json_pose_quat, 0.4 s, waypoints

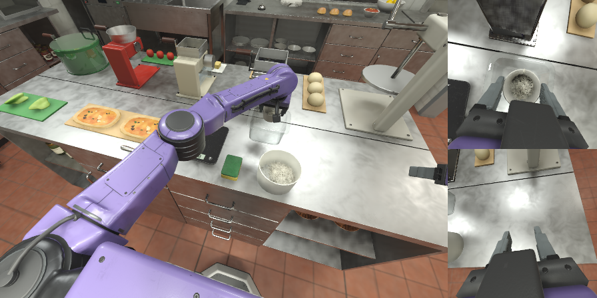R 524 -440 188, 61 6 -79, 9 -100 0, 50. L 732 -2 143, 46 0 -89, -1 -100 0, 75. Camera 123 21 614, 60 18 -78, 28 -96 0
{"right": {"position": [0.524, -0.440, 0.188], "rotation": [0.014, -0.945, -0.043, -0.325], "gripper": 0.050}, "left": {"position": [0.732, -0.002, 0.143], "rotation": [0.001, 0.971, -0.003, 0.238], "gripper": 0.075}}

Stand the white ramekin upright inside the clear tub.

{"right": {"position": [0.524, -0.439, 0.188]}, "left": {"position": [0.731, -0.002, 0.089], "gripper": 0.065}}
